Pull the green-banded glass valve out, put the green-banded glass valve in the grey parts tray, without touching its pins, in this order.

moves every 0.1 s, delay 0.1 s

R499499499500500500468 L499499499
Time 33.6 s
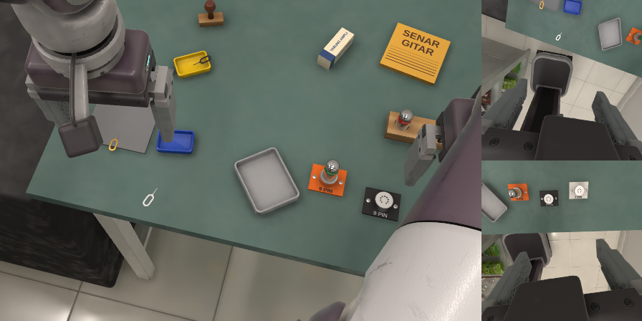C565 R565647310501600500600499492094e537538272 L472627315500600501600500492094e439525273

R496504501502499498500
R491512503506497496500
R486522506510495493500
R483529509513493491500
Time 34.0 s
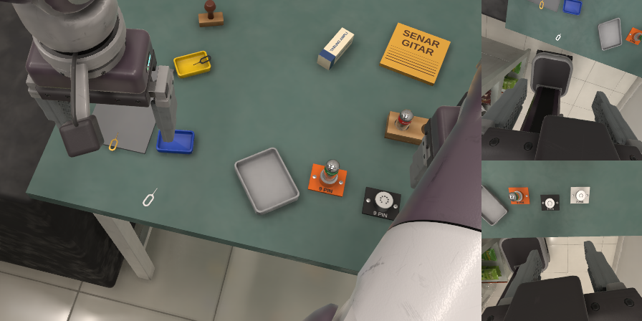C565 R563651311505600506600496495062e536539272 L472627315500600500600500492094e439525273

R482530511514493490500
R482530512515492490500
R482531512515492490500
R482531512515492490500
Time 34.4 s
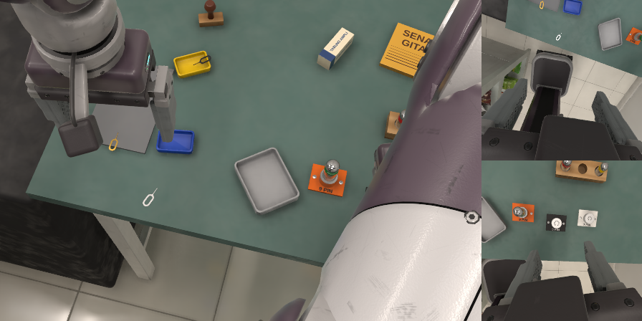C565 R556665317516595527598482504062e533545276 L472627315500600500600500492094e439525273

R484529512515491492500
R484527512516490496500
R485523512516490502500
R486518510515490508500
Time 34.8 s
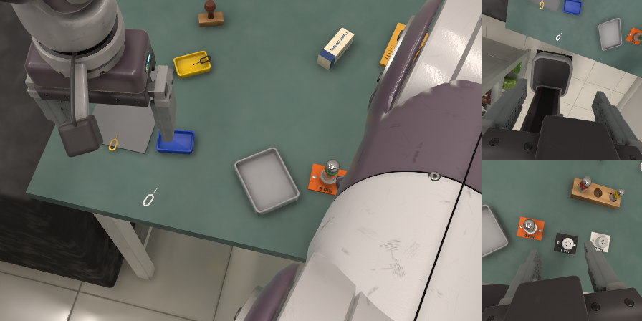C565 R549678322519585549595472511062e531559281 L472627315500600500600500492094e439525273

R487515509512490512500
R487514508510490514500
R488514507508490515500
R489514507506489515500
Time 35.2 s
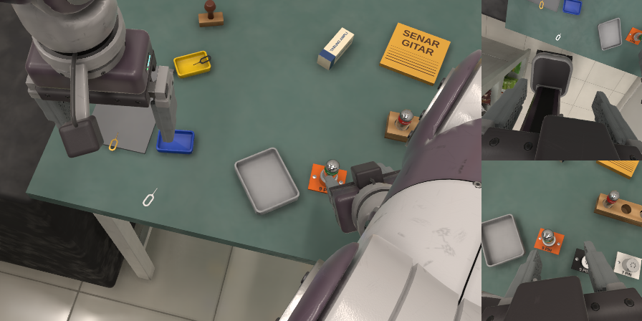C565 R544685327497577564597486522062e539571281 L472627315500600500600500492094e439525273

R490514506504489512500
R492514506504491508500
R495510504503494505500
hold
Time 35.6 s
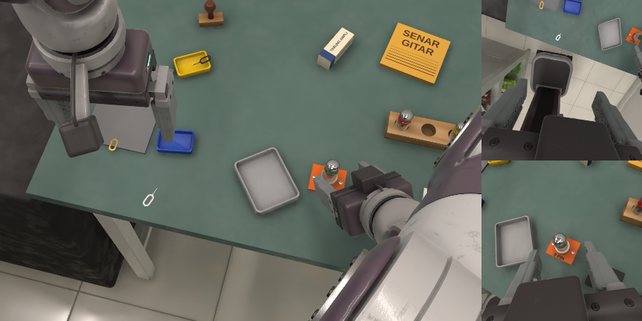C565 R541692330476571566594500535062e546582281 L472627315500600500600500492094e439525273

hold
R499499499
hold
hold
hold
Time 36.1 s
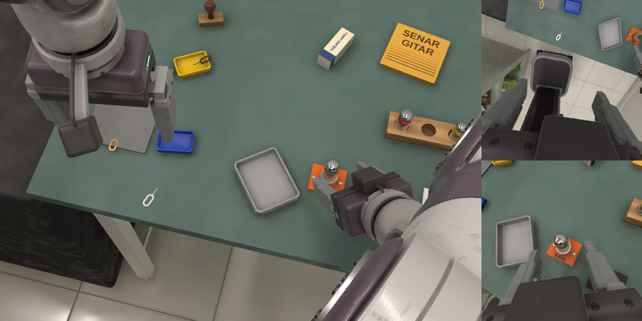C565 R541692330474571566593500536062e547584281 L472627315500600500600500492094e439525273

R498498499
hold
R499498499
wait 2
R498504504500500499490
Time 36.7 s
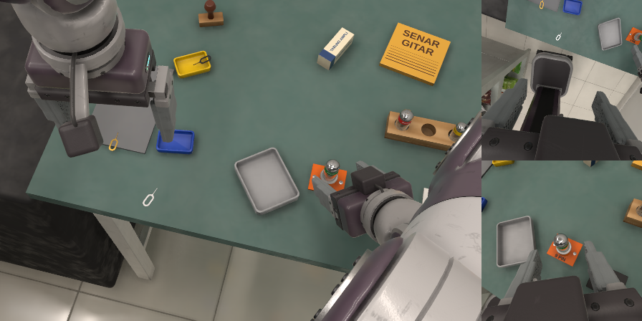C565 R540692330474571566593500536062e547583281 L472627315500600500600500492094e439525273

R496509508500500499476
R495509508
R496507507500500500491
R497505505
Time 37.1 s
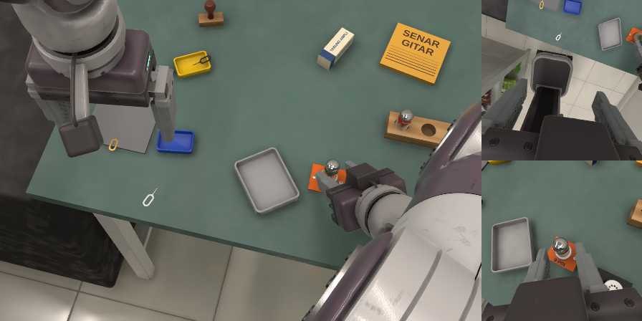C565 R539695333475571566593500536038e546587283 L472627315500600500600500492094e439525273

R498502503
R499500500
hold
R499499499500500500471
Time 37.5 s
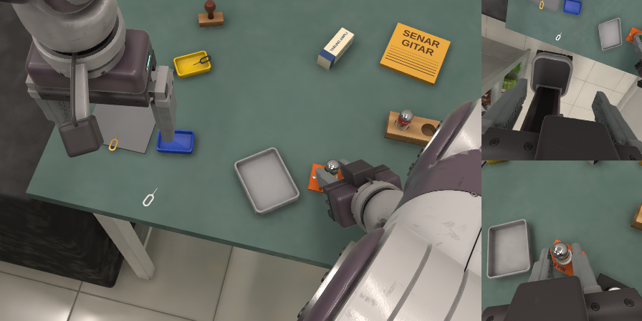C565 R539697334474571566593500536029e545589283 L472627315500600500600500492094e439525273

hold
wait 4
R499497499
R499495499
R499491499
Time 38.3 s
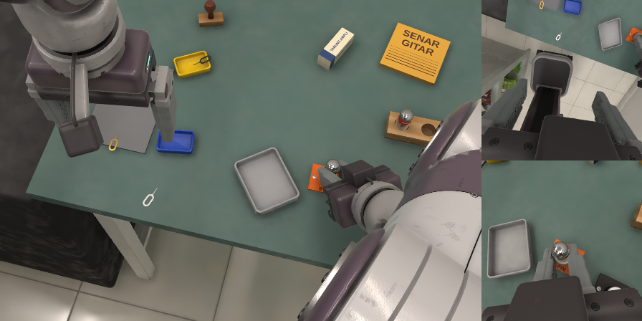C565 R539697334474571566593500536021e545589283 L472627315500600500600500492094e439525273

R499488499
R499488499
R499489499
hold
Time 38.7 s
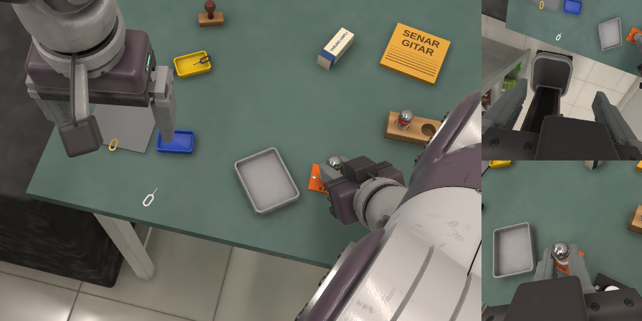C565 R539693334474571566593500536021e545585283 L472627315500600500600500492094e439525273

R499497500
hold
hold
R499499499
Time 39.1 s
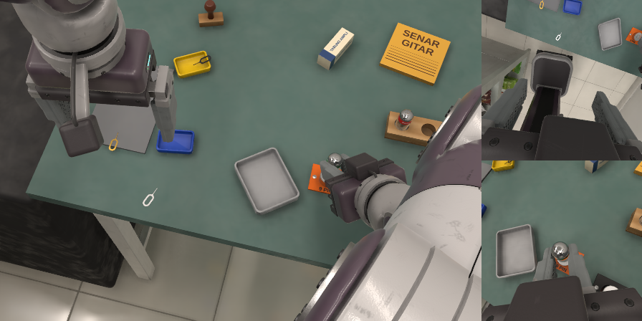C565 R539692334474571566593500536021e545583283 L472627315500600500600500492094e439525273

hold
hold
R499499499
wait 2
R497498499503490492500
R494497499507480484500
R491497499510472478500
R488497499512465473500
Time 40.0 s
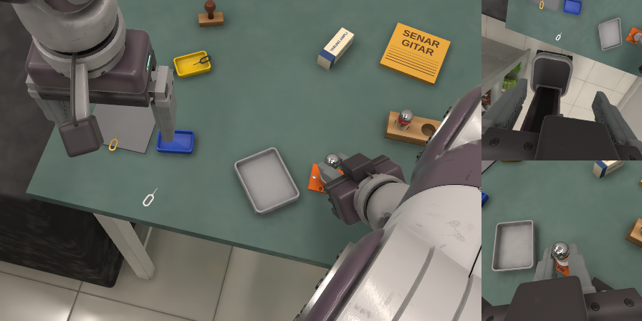C565 R538692334473571565586488549021e544583283 L472627315500600500600500492094e439525273

R486497500514463471500
R484497500515462471500
R483498500515462472500
R482499500515463472500
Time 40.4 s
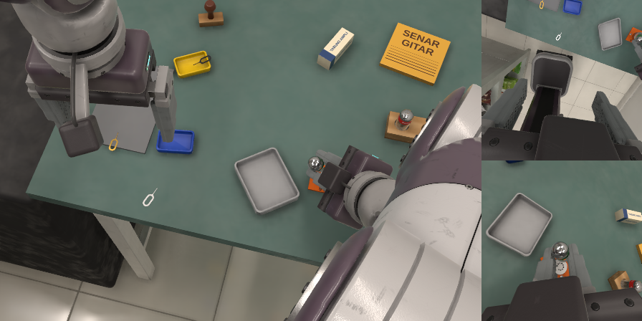C565 R532691334468570563536447577021e541583283 L472627315500600500600500492094e439525273

R482499500516463472500
R481500500517462472500
R481501500518462473500
R482502499518462473500
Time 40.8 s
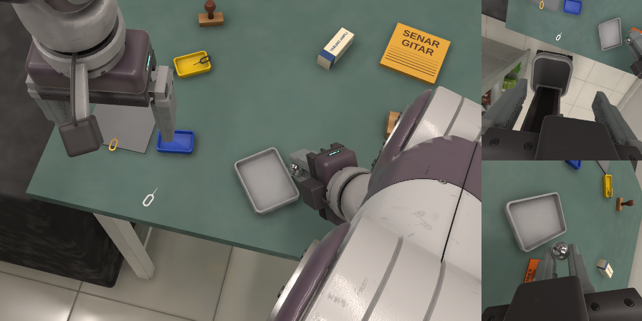C565 R525691335463571560466429562021e536584283 L472627315500600500600500492094e439525273

R483502499519462473500
R483503500519463474500
R485505500519462474500
R487506499520462474500
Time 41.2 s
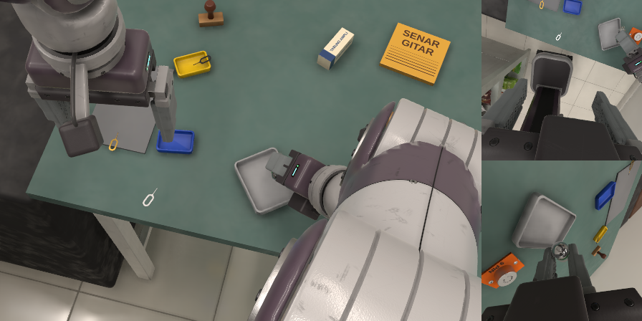C565 R517693335458570557418443510021e532586282 L472627315500600500600500492094e439525273

R489507498521463476500
R492507499520464477500
R495506499517470481500
R497504499512479486500
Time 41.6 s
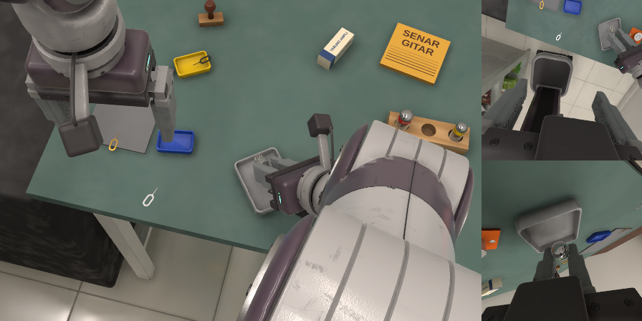C565 R513696335453570553416483449021e529591280 L472627315500600500600500492094e439525273

R498502498507489493500
R499500499502497498500
hold
R499499499500500499500
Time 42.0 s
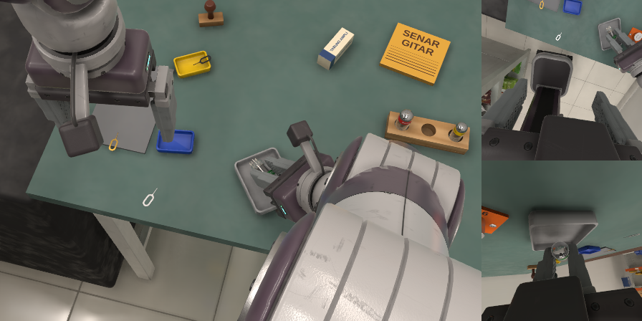C565 R512698335452570552427500432021e528593280 L472627315500600500600500492094e439525273

hold
hold
R499503500
R498507500500499501500
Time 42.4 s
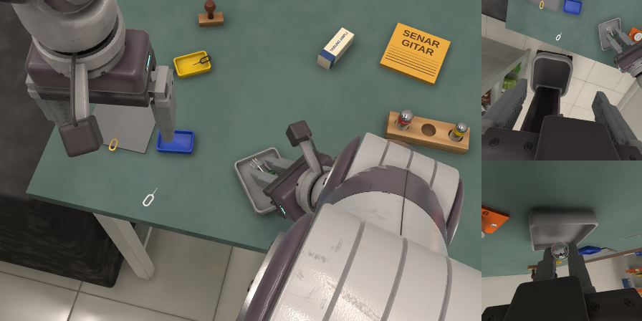C565 R512698335452571552427501432021e528593280 L472627315500600500600500492094e439525273

R499508500
R499508500
R499505500
R499503499
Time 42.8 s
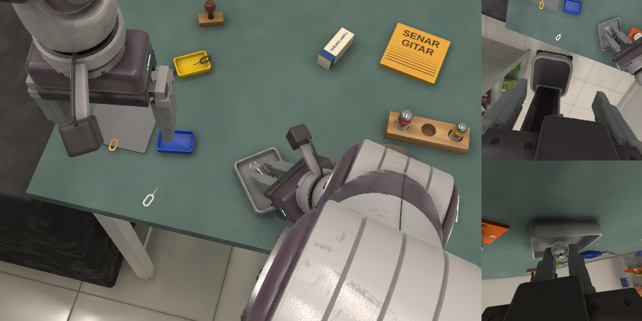C565 R512701335451570551428500431021e529597280 L472627315500600500600500492094e439525273

hold
hold
hold
R499499499500500500510
hold
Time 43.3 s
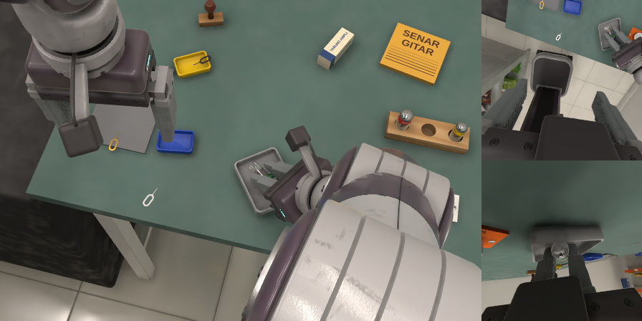C565 R512703335451570551428500431021e529598280 L472627315500600500600500492094e439525273

hold
hold
R499494499
R500486498
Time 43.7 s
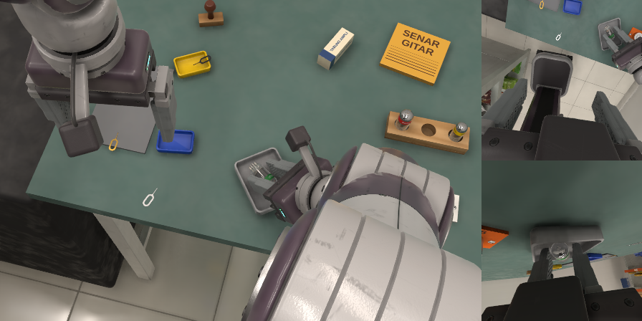C565 R512702335451570551428500431031e529598280 L472627315500600500600500492094e439525273

R502475496500500500514
R505464493
R508460489500500500540
R509461488500500500540
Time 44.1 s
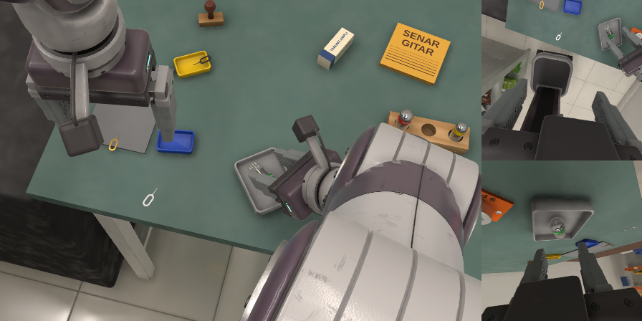C565 R514690333452570552427500432059e529588279 L472627315500600500600500492094e439525273

R506472490500499500520
R503487495
hold
R499499500
